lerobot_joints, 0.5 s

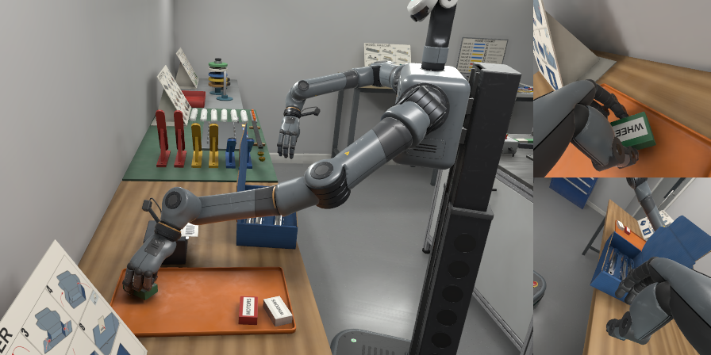R joints 39 82 -48 113 125 -57 -69, 472 -213 153, 0 14 -99, -3 99 14, 35, tips 17 21 124, 26 72 125, 6 72 124, -15 72 121. L joints 39 45 -41 48 23 -63 106, 669 548 29, 21 -3 -98, -10 -99 1, 24, tips 15 -14 123, 25 -66 125, 6 -44 68, -13 -40 60. Torso joints 702. Base. Camera 173 1364 693, 22 -90 -37, -97 -26 5
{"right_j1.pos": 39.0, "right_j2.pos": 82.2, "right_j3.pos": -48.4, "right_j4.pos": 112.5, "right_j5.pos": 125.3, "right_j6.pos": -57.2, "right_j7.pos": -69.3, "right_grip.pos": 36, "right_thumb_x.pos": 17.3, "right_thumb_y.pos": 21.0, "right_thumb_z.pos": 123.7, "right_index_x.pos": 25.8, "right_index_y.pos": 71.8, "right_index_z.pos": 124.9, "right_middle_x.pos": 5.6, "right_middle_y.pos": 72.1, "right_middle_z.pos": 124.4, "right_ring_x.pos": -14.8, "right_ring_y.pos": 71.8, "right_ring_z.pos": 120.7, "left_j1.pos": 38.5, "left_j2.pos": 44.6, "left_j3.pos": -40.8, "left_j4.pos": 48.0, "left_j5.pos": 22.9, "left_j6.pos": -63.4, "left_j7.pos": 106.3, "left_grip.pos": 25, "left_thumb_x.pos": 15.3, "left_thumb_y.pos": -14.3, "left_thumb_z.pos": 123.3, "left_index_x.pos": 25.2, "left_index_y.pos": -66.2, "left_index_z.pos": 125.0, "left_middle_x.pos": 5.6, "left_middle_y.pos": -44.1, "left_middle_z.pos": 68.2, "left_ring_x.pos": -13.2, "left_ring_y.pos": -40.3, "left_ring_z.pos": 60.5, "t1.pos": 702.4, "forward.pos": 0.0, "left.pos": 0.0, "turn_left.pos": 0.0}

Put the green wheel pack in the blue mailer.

{"right_j1.pos": 38.9, "right_j2.pos": 82.3, "right_j3.pos": -48.3, "right_j4.pos": 112.6, "right_j5.pos": 125.4, "right_j6.pos": -57.2, "right_j7.pos": -69.4, "right_grip.pos": 36, "right_thumb_x.pos": 17.3, "right_thumb_y.pos": 21.1, "right_thumb_z.pos": 123.7, "right_index_x.pos": 26.1, "right_index_y.pos": 72.5, "right_index_z.pos": 124.9, "right_middle_x.pos": 5.6, "right_middle_y.pos": 72.1, "right_middle_z.pos": 124.4, "right_ring_x.pos": -14.8, "right_ring_y.pos": 72.3, "right_ring_z.pos": 120.8, "left_j1.pos": 25.0, "left_j2.pos": 58.7, "left_j3.pos": -33.6, "left_j4.pos": 80.1, "left_j5.pos": 26.8, "left_j6.pos": -74.1, "left_j7.pos": 106.8, "left_grip.pos": 11, "left_thumb_x.pos": 18.5, "left_thumb_y.pos": -27.7, "left_thumb_z.pos": 122.1, "left_index_x.pos": 24.3, "left_index_y.pos": -53.4, "left_index_z.pos": 121.5, "left_middle_x.pos": 5.6, "left_middle_y.pos": -45.1, "left_middle_z.pos": 63.8, "left_ring_x.pos": -13.3, "left_ring_y.pos": -41.3, "left_ring_z.pos": 57.2, "t1.pos": 702.8, "forward.pos": 0.0, "left.pos": 0.0, "turn_left.pos": 0.0}
